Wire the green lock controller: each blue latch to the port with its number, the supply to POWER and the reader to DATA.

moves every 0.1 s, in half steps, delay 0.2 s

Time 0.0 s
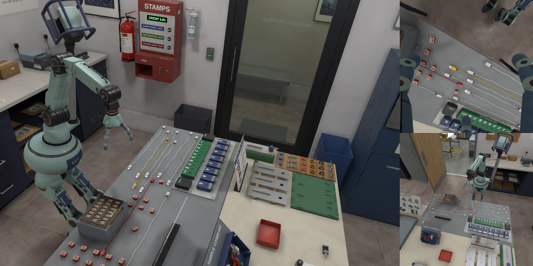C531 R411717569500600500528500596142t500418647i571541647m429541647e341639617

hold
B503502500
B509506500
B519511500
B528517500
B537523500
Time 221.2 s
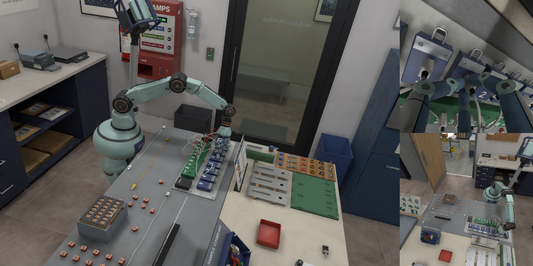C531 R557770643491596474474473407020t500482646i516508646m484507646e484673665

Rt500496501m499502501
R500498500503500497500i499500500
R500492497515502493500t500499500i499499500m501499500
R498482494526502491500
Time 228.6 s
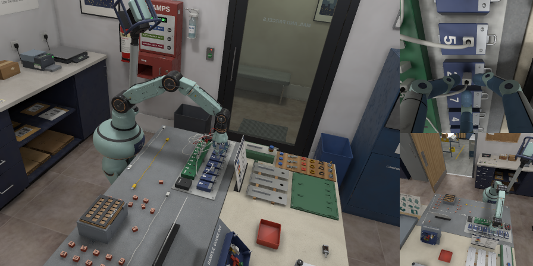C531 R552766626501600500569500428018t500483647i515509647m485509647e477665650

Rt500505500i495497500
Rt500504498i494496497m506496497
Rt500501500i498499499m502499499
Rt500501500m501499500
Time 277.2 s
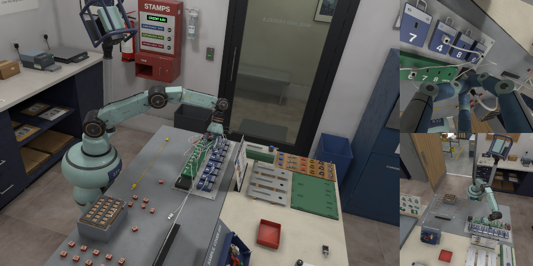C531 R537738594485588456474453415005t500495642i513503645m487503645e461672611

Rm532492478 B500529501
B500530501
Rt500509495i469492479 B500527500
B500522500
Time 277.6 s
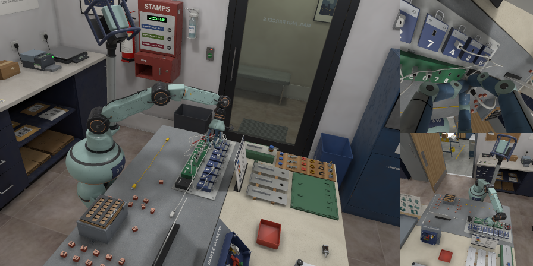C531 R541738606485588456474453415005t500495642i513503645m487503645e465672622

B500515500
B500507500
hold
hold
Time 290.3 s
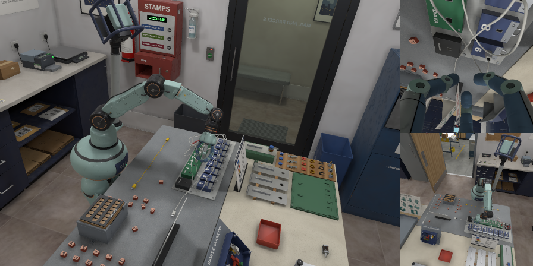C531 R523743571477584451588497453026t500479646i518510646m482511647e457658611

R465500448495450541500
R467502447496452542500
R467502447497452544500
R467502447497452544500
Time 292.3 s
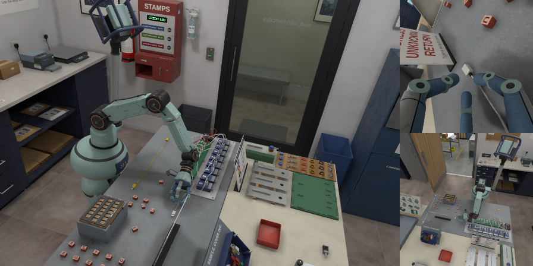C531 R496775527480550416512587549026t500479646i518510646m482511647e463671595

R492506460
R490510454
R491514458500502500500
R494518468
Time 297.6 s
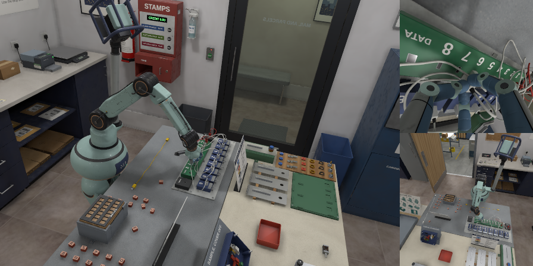C531 R516766603515588544525453585004t500496642i513503645m488503645e448651597

R478500502
R478502502497502500500
R488506502
R498512501
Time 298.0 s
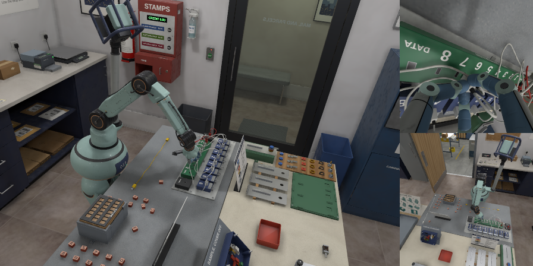C531 R512766603516589543526454585004t500496642i513503645m488503645e446648597

R500514500
R502510499
R509506498
R517502496
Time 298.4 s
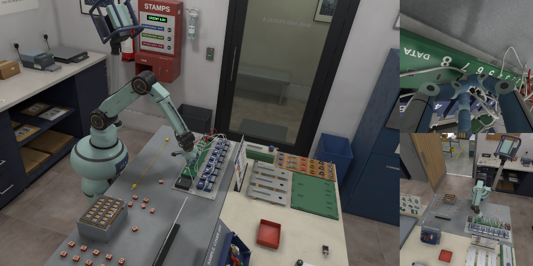C531 R512769603516589543526454585004t500496642i513503645m488503645e446649597

R523500494
R523500494
hold
R502500499
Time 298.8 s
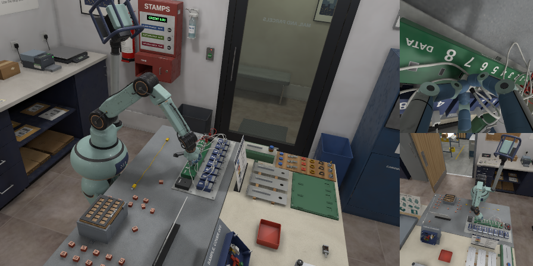C531 R516769602516589543526454585004t500496642i513503645m488503645e449651596

R497500500
R497502500
R498506501
R500508500
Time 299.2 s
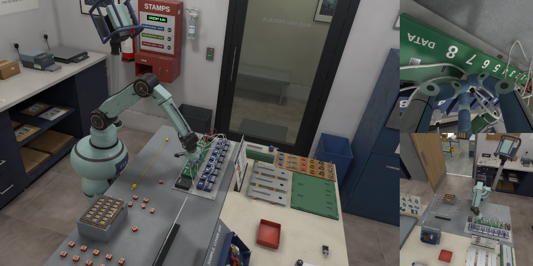C531 R516769602516589543526454585004t500496642i513503645m488503645e449651596

R500510500503500500500
R500512500506500498500
R500514500506500498500
R500514500504500499500
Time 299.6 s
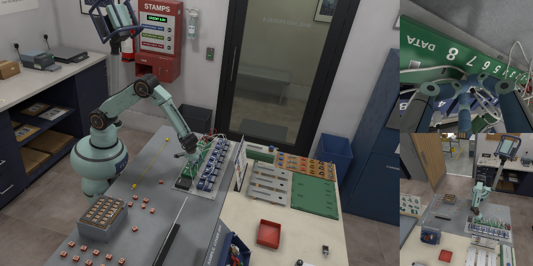C531 R516770602517588545525452584004t500496641i513503645m488503645e449652595

R501516502
R503516503
hold
R503514503500500500500
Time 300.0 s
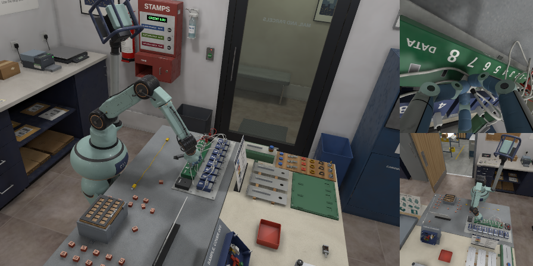C531 R516771602518587546525450583004t500497641i513503645m488504645e450653595

hold
hold
R501506502t500510494i473489483m527488482
R500500500t500508495i475489484m526489483
R500500500500500500500t500503498i481493490m519493489
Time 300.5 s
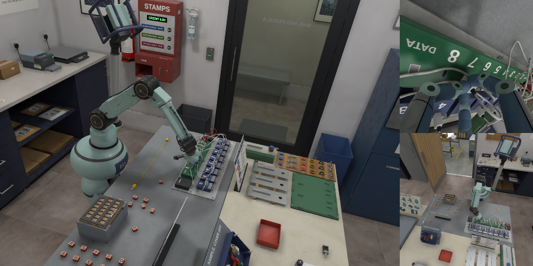C531 R516771602518587547525450583003t500497641i513503645m488503645e450653594

Rt500491503i495501498m505501497
Rt500483505i504506502m495507501
Rt500482505i506507502m494508501
Rt500489503i506508502m494508502
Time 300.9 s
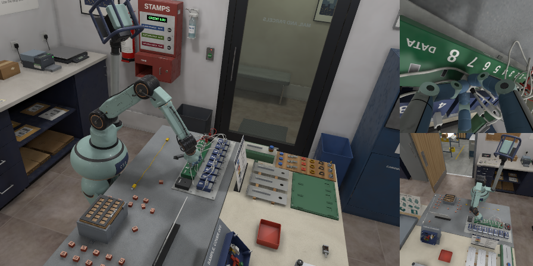C531 R516770602518587547525450583008t500492643i514503645m487504645e449653594

Ri504507501m496504501
Ri501503500m499501500
R498500501498500501500
R500494503482500507500t500501500m501499500
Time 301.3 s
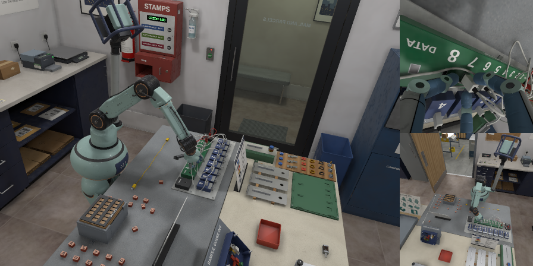C531 R516771602518587547525450583029t500478647i520512647m481512647e449653594

R501486507465500514500i499499500
R502480512456500516500
R505482512456502516500
R505482509457502517500
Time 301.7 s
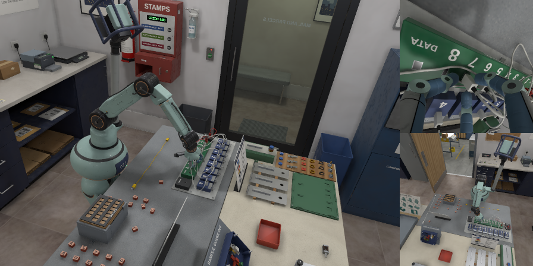C531 R515769602511594531528467590027t500479647i519511647m481511647e448649602

R504484507459500516500t500506500i496497500m505497500
R504490505474500509500
Rt500506500i495498500m505497500
Rt500506500i495498500m505497500
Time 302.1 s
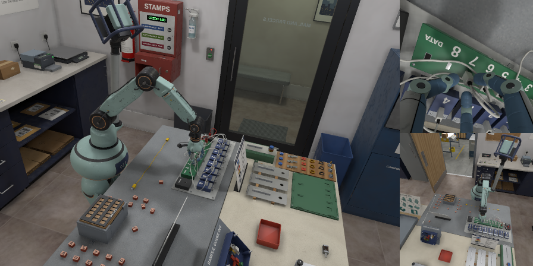C531 R516765603501600502530498595022t500482647i517509647m483510647e449648610

Rt500505500i495498500m505497500
Ri495498500
Rt500504498i495498498m505497497
Rt500501500i497499500m502499500
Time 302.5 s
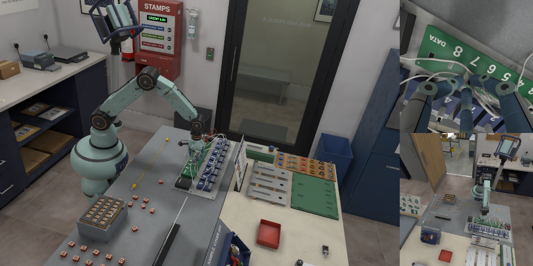C531 R516765603500600500531500595009t500489647i512506647m489507647e449648611

Rm501499500
R500506500i498500500
R500514500
R500518500i497500500
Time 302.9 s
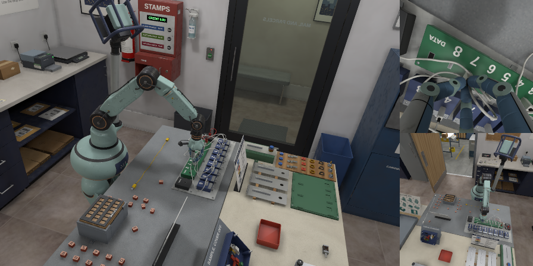C531 R516765603500600500531500595005t500490647i510505647m491505647e449648611

R500524500i498501500m501501500
R500528500
R500528500
R500526500i498504501m501503501
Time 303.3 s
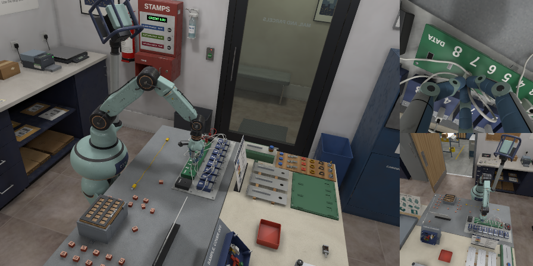C531 R516767603500600501531499595003t500490647i509503646m491503646e450649610

R500530500m501504502
Ri498505502m501505502
hold
Ri498506503m501506503
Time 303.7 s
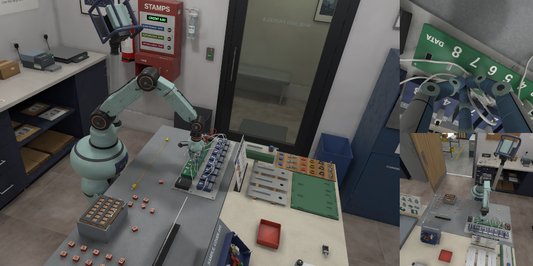C531 R516767603501600501531499595003t500490647i509502645m491502645e450649610

Ri498507503
Rm501507503
Ri498508503m501507503
Rm501508503
Ri499509504m501508504
R498522501m501509504
R498508501500500500500i499509504
R500502503t500489500i510516503m490515503
Ri511516501m488515501
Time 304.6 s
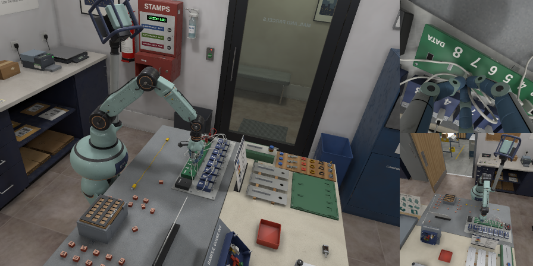C531 R516767603501600501531499595004t500490647i509505648m491505648e449648610

Ri512513500m487512500
R500500500i509506499m495498498
Ri506502499m500493498
Ri503499498
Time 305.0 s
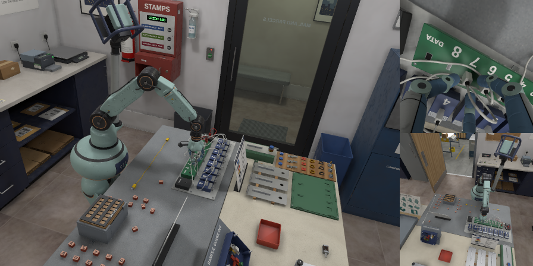C531 R516767603501600501531499595034t500479647i520519648m480518648e449649611

R500492500t500493499i508501498m496499499
R501476502i508500498
R500448500500504500500i507500499
R499418498500514500500t500498500i503499500
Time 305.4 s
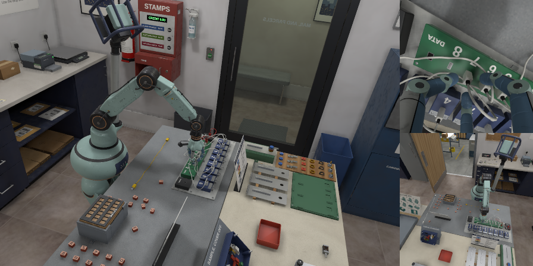C531 R516765603501600501531499595040t500474646i527519646m478513647e448647611

R491406489500532500500i497497501m499501500
R482414476501550502500i495496501
R470442460501562502500
R460474445501566502500i497498500
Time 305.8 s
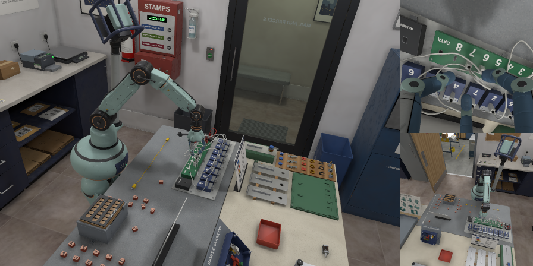C531 R514746601502600501551499586042t500472646i528516646m476514647e439640611

R456498440501566502500
R456504440500566503500
R458502444500566503500
R461502447501566502500
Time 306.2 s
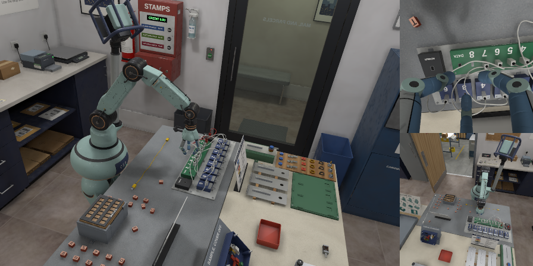C531 R505743588501600501586499551040t500472646i525514647m476514647e432636607

R462502448500566500500
R463502450498566501500
R465500451500566503500
R463500453500566503500
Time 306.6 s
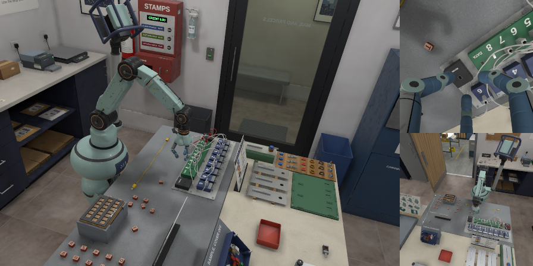C531 R497743577501600501600499503040t500472646i525514647m476514647e428634603

R463500453500566500500
R466500453500568500500
R466502456498566501500
R466502456498566501500
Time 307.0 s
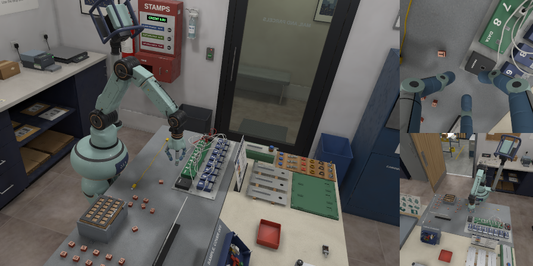C531 R489743567501600501589500454040t500472646i525514647m476514647e424633600

R466500453500566500500
R466500453500566500500
R465500454500566503500
R466500456500564503500
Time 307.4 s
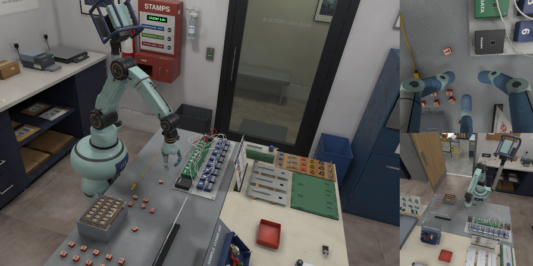C531 R481743556501600501555500417040t500472646i525514647m476514647e421632597

R466500453498564501500
R465500451500566500500
R462502451500566500500
R462504451498566501500
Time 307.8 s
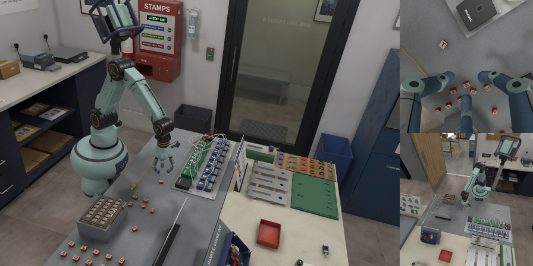C531 R473743546500600501509501400040t500472646i525514647m476514647e419632593

R463508450498566501500
R461514447498566501500
R461524447498566501500
R462534448500566500500
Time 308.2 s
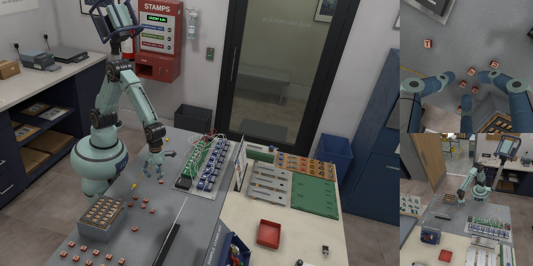C531 R465745535500600501460501409040t500472646i525514647m476514647e418633588

R465548451500566500500
R469562456498564501500
R473572465497558500500
R481570477497546500500
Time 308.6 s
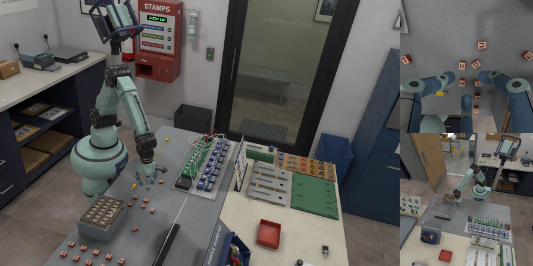C531 R457755525500600501421500439040t500472646i525514647m476514647e419638579

R489560486498530501500
R495542494500512500500
R499524498
R500510500
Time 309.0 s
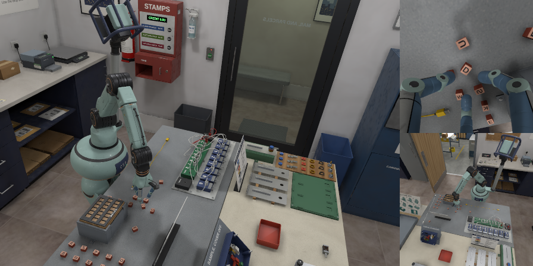C531 R454767521500600500409500459040t500472646i525514647m476514647e421643573

hold
hold
hold
R501514502500504500500
R501530502500508500500
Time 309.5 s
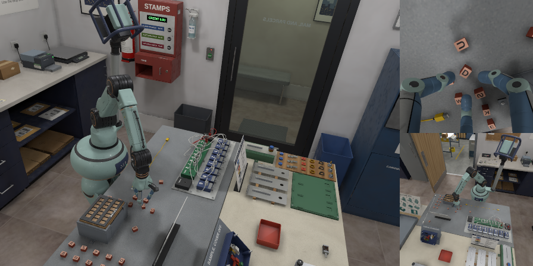C531 R454770521500600500409500459040t500472646i525514647m476514647e422644571

R500542500
R500542500
R498536501
R498526501t500505500i495497500m505497500
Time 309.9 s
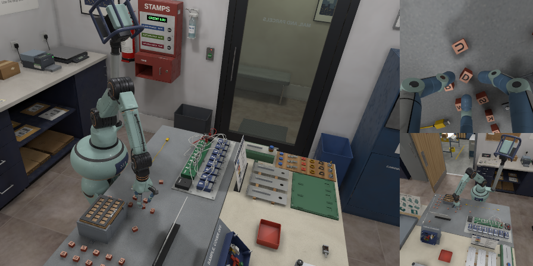C531 R454776521500600500407500463040t500472646i525514647m476514647e425648568

R500516500t500511500i490494500m510494500
Rt500511500i490494500m510494500
R500502500t500508500i492496500
Rt500503499i495497498m505497498
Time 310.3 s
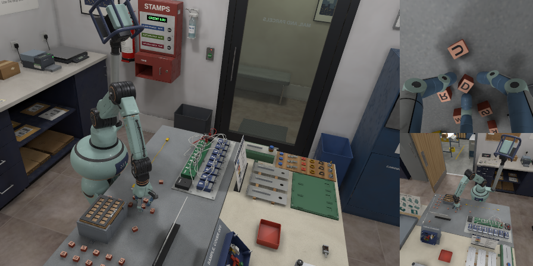C531 R454781521500600500407500463027t500479646i519511647m482511647e426650566

Rt500506496i491495494m510494494
Rt500510495i486492492m514492492
Rt500510495i488493493
hold
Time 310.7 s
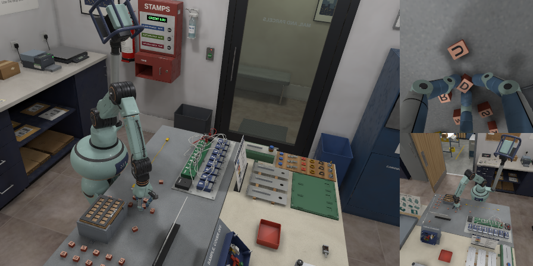C531 R454781521500600500407500463019t500482646i515509646m485508646e426650566

hold
R500496500500496500500t500506498i493495497m508495496
R500492500500490500500
R497490497500476500500
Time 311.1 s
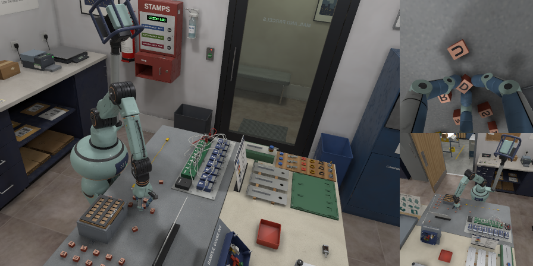C531 R454781521500600500408500462019t500483646i515509646m485508646e426650566

R498492494500460500500t500508497m508495496
R496494493500448500500i497497499m506494497
R496496493500440500500
R497500490500436500500t500509495i495496497m507491495
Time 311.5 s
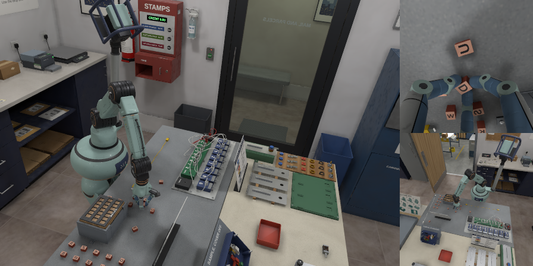C531 R454780520500600500418500443015t500483646i512507645m488509645e425649567

R497504490500436500500t500510495i493495496m508490494
R496506493500446500500t500511495i493494496
R496508495500458500500m508490494
R497508497500474500500t500509496i496496498m506491496
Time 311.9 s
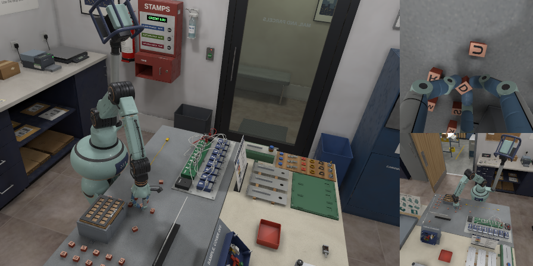C531 R453780518500600500456500410014t500483646i511507645m488508645e425650565

R499508498500486500500t500506497i499498499m503494498
Rt500502499i500499499m501498499
Rt500499500i501501500m499501500
Rt500497500i502502500m498502500
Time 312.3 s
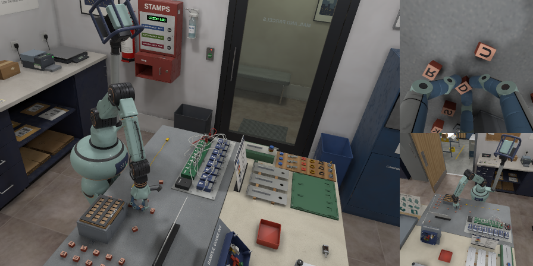C531 R453781518500600500469500405015t500482646i512507645m487508646e425651565

Rt500495500i504503500m496502500
Rt500492500i508505501m491504500
Rt500494500i508504501
Rt500497500
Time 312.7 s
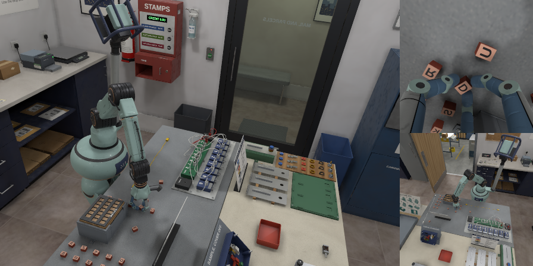C531 R453781518500600500469500405025t500477646i516510645m483511646e425651565

Ri503502501m498501501
Ri502501501
R500496500
R500488500
R500478500
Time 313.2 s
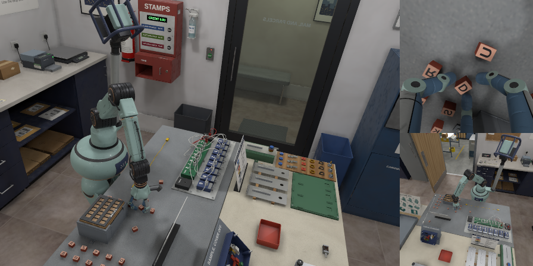C531 R453781518500600500469500405036t500474646i522513646m478514647e425651565

R500464500
R500456500
R500468500
hold
